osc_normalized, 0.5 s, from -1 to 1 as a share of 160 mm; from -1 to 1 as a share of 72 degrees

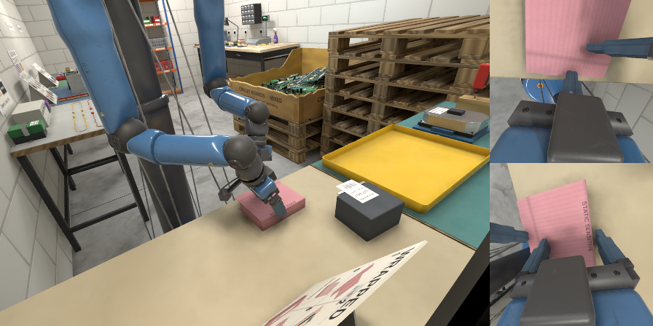R 417 -61 49, 6 42 -91, 91 -40 -12, 90. L 327 9 41, 13 -39 -91, -39 -87 32, 0. Base. Camera 695 -548 504, -51 70 -50, 84 54 -9

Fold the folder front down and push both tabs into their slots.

[0.000, 0.000, 0.000, 0.000, 0.000, 0.000, -0.92, 0.089, -0.041, -0.083, 0.000, 0.000, 0.000, 0.99, 0.000, 0.000, 0.000]
